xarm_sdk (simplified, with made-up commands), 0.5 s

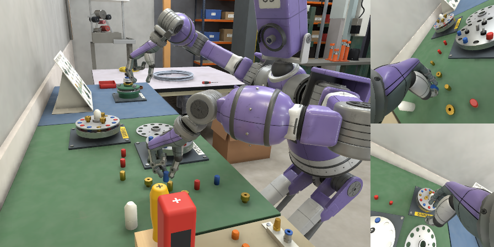R 557 -198 241, 0 0 -100, 96 -29 0, 33, tips 15 23 124, 23 71 125, 7 71 125, -10 40 66. L 555 183 72, 1 0 -100, -75 66 0, 8, tips 15 -33 125, 24 -55 125, 6 -57 125, -10 -42 59. Base. Camera 702 800 436, -28 -90 -34, -96 29 2
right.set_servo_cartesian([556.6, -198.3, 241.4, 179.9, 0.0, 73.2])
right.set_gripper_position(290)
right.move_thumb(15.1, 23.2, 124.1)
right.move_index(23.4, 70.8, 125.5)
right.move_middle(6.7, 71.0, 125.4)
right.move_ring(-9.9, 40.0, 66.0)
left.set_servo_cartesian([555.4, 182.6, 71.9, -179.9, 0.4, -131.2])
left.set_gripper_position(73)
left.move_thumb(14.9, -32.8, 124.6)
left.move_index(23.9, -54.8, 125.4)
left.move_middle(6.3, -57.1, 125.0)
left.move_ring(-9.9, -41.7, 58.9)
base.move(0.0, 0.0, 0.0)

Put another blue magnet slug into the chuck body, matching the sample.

right.set_servo_cartesian([556.7, -198.3, 241.2, 179.9, 0.0, 73.2])
right.set_gripper_position(294)
right.move_thumb(15.2, 23.3, 124.1)
right.move_index(23.4, 70.9, 125.4)
right.move_ring(-9.9, 40.0, 66.1)
left.set_servo_cartesian([508.2, 79.2, 90.2, -180.1, -0.1, -134.6])
left.set_gripper_position(0)
left.move_thumb(15.8, -41.9, 121.6)
left.move_index(22.9, -49.8, 124.4)
left.move_middle(6.2, -53.1, 123.9)
left.move_ring(-9.9, -43.5, 56.0)
base.move(0.0, -0.1, 0.0)
